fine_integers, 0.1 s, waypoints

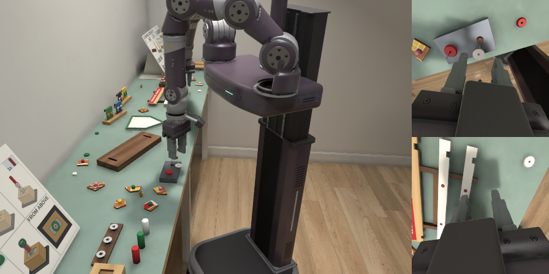R 1 -710 68, -2 -18 -98, -99 12 0, 36. L 306 -5 77, 1 0 -100, -86 -51 0, 42. Base. Camera 655 983 678, -37 -81 -46, -91 42 1
80,-70976,6815,19957,-22431,1839,3642,30625,-490,7732,27284,-15562,121,4183,0,0,0

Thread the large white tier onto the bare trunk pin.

-9099,-73582,4232,17996,-23634,1882,3642,30597,-506,7751,27292,-15521,152,4183,-31,-11,-1
